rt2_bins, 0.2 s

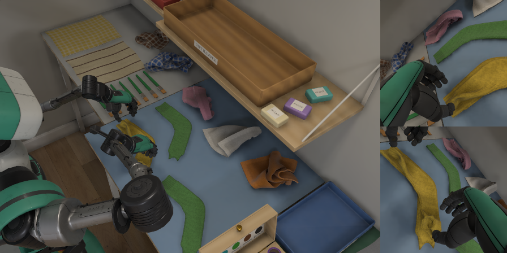R 448 -29 69, 0 -1 -100, 94 34 -1, 44, tips 14 18 124, 21 76 125, 4 76 125, -13 77 122, -28 79 109. L 505 171 71, 0 0 -100, -100 -4 0, 41, tips 15 -19 124, 21 -75 126, 4 -75 125, -12 -76 122, -27 -77 109. Base. Camera 144 -751 1092, 39 54 -75, 82 -58 1

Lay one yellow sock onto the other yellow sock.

0 129 118 141 128 128 128 139 128 128 128 128 128 128 128 128 128 128 128 128 128 128 128 128 128 141 128 128 128 147 128 128 128 128 128 128 128 128 128 128 128 128 128 128 128 128 128 128
